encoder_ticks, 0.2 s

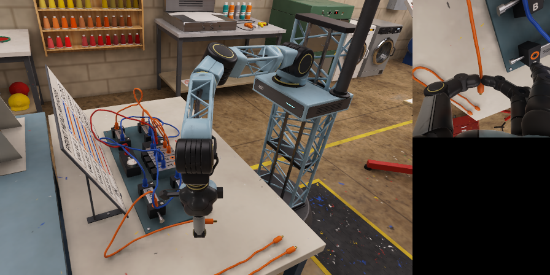R joints -7 81 71 54 115 -89 -2, 783 444 78, -19 -8 -98, -48 -86 16, 0, tips 0 -14 158, 30 108 169, 0 9 160, -30 108 169. Torso joints 560. Base. Camera 1107 930 746, -46 -71 -54, -87 49 8
1969,2973,2856,2665,3351,1030,2020,0,0,-14,158,30,108,169,0,9,160,-30,108,169,560,0,0,2048

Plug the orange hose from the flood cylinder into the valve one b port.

2010,2912,2845,2789,3348,1014,2107,0,0,-10,156,30,110,168,0,4,157,-30,109,168,559,0,0,2048
